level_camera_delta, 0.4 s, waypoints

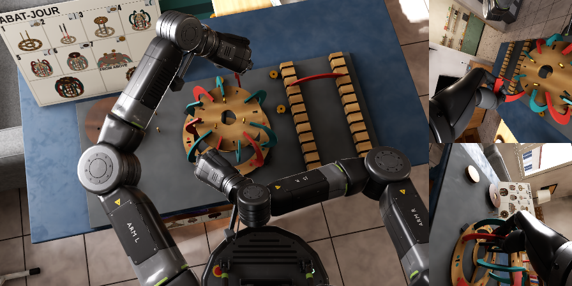R -11 1018 230, 8 84 54, -94 -12 33, 0, tips 14 38 124, 23 52 126, 6 54 125, -10 43 56, -22 42 51. L 40 898 441, 11 94 32, -95 0 32, 0, tips 15 -41 123, 23 -51 124, 6 -53 125, -10 -43 56, -22 -42 51. Base. Camera 1165, -1 96 27, 100 1 0

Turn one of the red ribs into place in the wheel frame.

R500502500500500500506t500496500i501504500m500503501r500500500l500500500 L500500500t500485494i500502500m499513493r500500500l501501501 B500500500
